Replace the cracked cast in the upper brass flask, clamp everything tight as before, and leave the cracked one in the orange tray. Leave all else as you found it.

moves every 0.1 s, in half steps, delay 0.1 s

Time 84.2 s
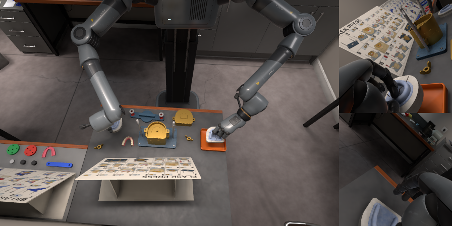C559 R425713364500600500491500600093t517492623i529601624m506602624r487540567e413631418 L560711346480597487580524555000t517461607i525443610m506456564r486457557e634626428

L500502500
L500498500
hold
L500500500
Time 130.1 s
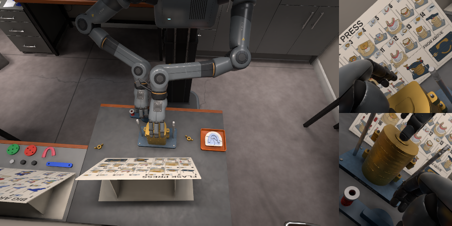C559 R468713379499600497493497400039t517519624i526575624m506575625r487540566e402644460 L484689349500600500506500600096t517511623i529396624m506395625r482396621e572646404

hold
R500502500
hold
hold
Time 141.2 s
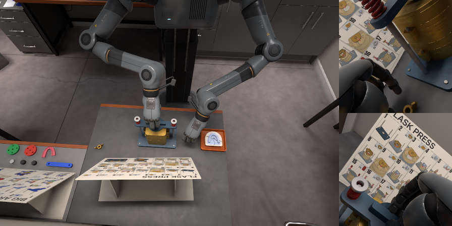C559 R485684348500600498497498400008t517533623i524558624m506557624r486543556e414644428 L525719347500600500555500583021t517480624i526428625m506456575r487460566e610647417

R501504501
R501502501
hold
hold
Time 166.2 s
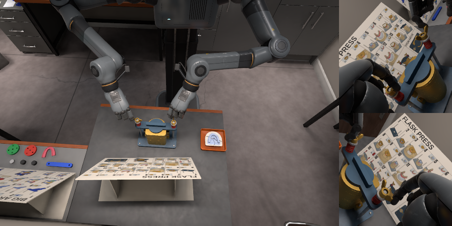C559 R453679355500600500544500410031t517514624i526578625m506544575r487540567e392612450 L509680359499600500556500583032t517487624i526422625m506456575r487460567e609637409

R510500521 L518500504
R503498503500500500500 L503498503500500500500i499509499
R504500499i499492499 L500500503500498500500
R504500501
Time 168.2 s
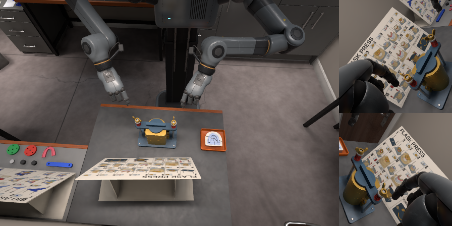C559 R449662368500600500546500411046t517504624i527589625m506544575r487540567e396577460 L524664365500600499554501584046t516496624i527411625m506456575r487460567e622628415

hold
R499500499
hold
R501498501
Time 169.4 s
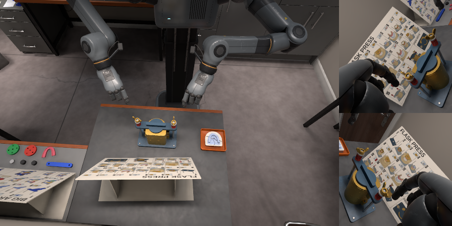C559 R449663368500600501546501411046t517504624i527589625m506544575r487540567e396577460 L524664365501600500554500584046t516496624i527411625m506456575r487460567e623628415

hold
hold
hold
hold
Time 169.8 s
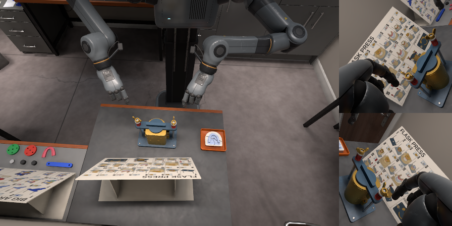C559 R449663368500600501546501411046t517504624i527589625m506544575r487540567e396577460 L524664365501600500554500584046t516496624i527411625m506456575r487460567e623628415

done
